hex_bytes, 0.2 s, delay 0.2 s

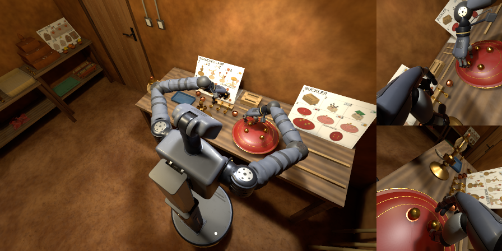R 307 1040 761, 0 100 0, -83 0 55, 39, tips 15 19 124, 24 73 126, 6 74 125, -10 40 66, -21 39 60. L 103 853 804, 0 100 0, -90 0 -44, 29, tips 16 -17 107, 17 -77 108, 6 -44 74, -10 -40 66, -21 -39 60. Base. Camera 1165, -10 80 59, 99 12 0

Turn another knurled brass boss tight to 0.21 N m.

7D37FA8037F980170897D800800800800800800800800800800800800800800800800800800800800800B32800800800800800800800800800800800800800800800800800800
